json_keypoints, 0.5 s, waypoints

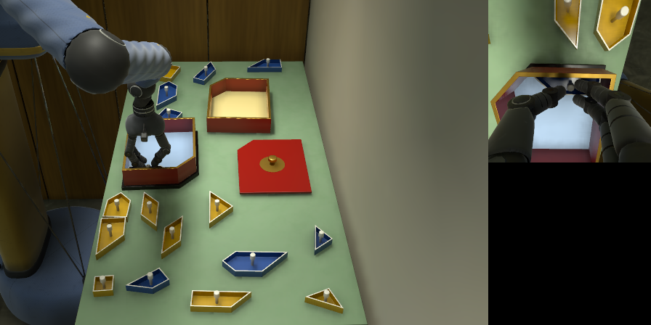R 432 -301 875, -1 -1 -100, -100 0 1, 13, tips 0 -18 177, 15 18 178, -15 17 178. Base. Camera 633 -1665 1955, 5 78 -62, 100 -5 2
{"arm": {"points": [433.3, -300.7, 995.4, 448.5, -301.4, 875.2, 415.4, -301.2, 875.6], "thumb": [0.0, -18.1, 176.6], "index": [15.2, 17.7, 178.0], "middle": [-15.2, 17.1, 178.4]}, "base": [0.0, 0.0, 0.000]}

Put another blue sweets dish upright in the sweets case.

{"arm": {"points": [521.9, -351.0, 1032.2, 536.7, -357.0, 912.2, 505.8, -345.1, 912.3], "thumb": [0.0, -18.3, 176.6], "index": [15.2, 17.8, 177.9], "middle": [-15.2, 16.9, 178.4]}}
